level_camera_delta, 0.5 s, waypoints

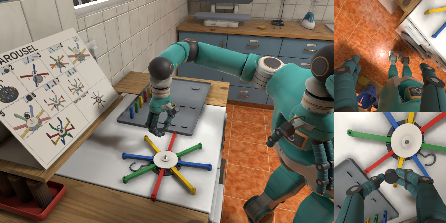R -24 504 671, -1 100 1, -72 0 -69, 22, tips 0 -19 145, 12 19 146, -12 20 146. L 291 384 387, 0 100 0, -40 0 92, 126, tips 0 75 145, 12 -74 147, -12 -74 147. Base. Camera 589, 0 54 84, 100 1 0

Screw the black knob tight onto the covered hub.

R500500501500500500485t500513495i500489496m500488496 L500500501 B503500578
